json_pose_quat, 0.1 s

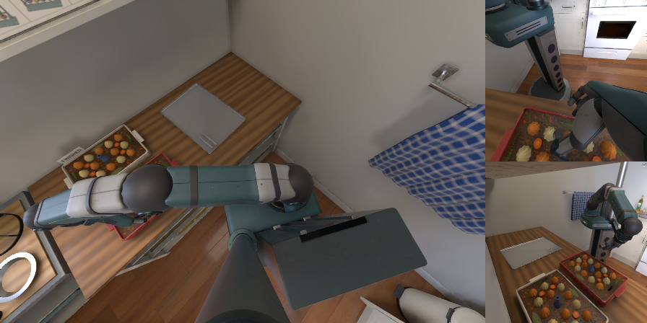R 164 508 155, 54 -42 -73, -84 -36 -42, 36, tips 15 12 112, 15 82 113, 7 43 74. Base. Camera -6 159 790, 35 -9 -93, -25 -97 0
{"arm": {"position": [0.164, 0.508, 0.155], "rotation": [0.000, 0.737, -0.568, 0.366], "gripper": 0.036, "thumb": [0.015, 0.012, 0.112], "index": [0.015, 0.082, 0.113], "middle": [0.007, 0.043, 0.074]}, "base": [0.000, 0.000, 0.000]}

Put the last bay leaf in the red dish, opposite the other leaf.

{"arm": {"position": [0.171, 0.505, 0.170], "rotation": [-0.025, 0.688, -0.623, 0.372], "gripper": 0.037, "thumb": [0.015, 0.011, 0.112], "middle": [0.007, 0.044, 0.074]}, "base": [0.000, 0.000, 0.001]}
